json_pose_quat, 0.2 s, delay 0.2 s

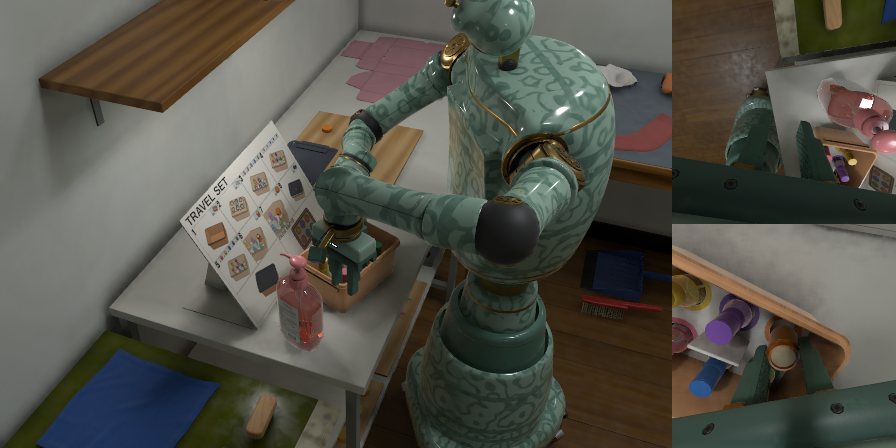R 358 -53 858, -1 0 -100, -15 -99 0, 30. L 433 277 1036, -1 0 -100, 62 -78 -1, 28. Base. Camera 556 1162 1898, -10 -77 -63, -99 14 -2
{"right": {"position": [0.358, -0.053, 0.858], "rotation": [0.001, 0.997, -0.077, -0.004], "gripper": 0.030}, "left": {"position": [0.433, 0.277, 1.036], "rotation": [0.004, -0.944, -0.330, 0.006], "gripper": 0.028}, "base": [0.000, 0.000, 0.000]}

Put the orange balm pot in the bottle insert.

{"right": {"position": [0.359, -0.054, 0.827], "rotation": [0.000, 0.997, -0.077, -0.001], "gripper": 0.001}}
